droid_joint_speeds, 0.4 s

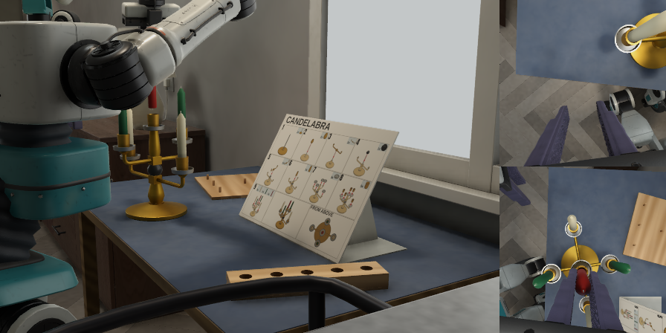R joints 117 7 -79 82 -69 96 22, 410 64 349, 11 17 -98, 86 -51 0, 19. L joints 106 71 -84 124 -74 104 -134, 347 302 218, 0 0 -100, -15 -99 0, 44. Torso joints 261. Base. Camera -581 -980 401, 78 59 -19, 60 -80 0

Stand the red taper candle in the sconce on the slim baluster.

[-0.03, 0.01, -0.02, 0.05, -0.03, -0.04, 0.02, 1.00, 0.00, 0.00, 0.00, 0.00, 0.00, 0.00, 0.00, 0.65, 0.000, 0.000, 0.000, 0.000]
